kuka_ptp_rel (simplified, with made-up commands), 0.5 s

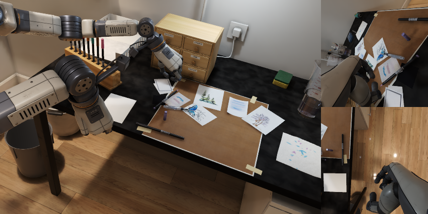R joints 88 6 -78 69 -85 83 -84, 438 131 192, -53 59 -61, 64 -19 -74, 13, tips 17 27 106, 17 65 107, 7 43 74, -10 40 66, -21 39 59. L joints 38 60 -14 57 65 -59 -44, 508 545 76, 7 29 -95, -97 24 0, 2, tips 18 -34 104, 19 -58 105, 6 -43 73, -10 -40 65, -21 -39 58. Torso joints 482. Camera 757 -354 712, -22 73 -64, 92 37 11

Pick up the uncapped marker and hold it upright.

R: PTP_REL {A1 -9.61, A2 -2.40, A3 2.83, A4 -8.27, A5 5.62, A6 -5.73, A7 1.28}
R: GRIP(12.7)
R: SET_ring({ring_x 1.0, ring_y 0.0, ring_z 0.6})
L: PTP_REL {A1 9.81, A2 -9.27, A3 -2.28, A4 -22.11, A5 -1.04, A6 7.66, A7 -16.84}
L: GRIP(10.5)
L: SET_middle({middle_x 0.0, middle_y 1.1, middle_z 0.3})
L: SET_little({little_x 0.0, little_y 0.0, little_z 1.5})
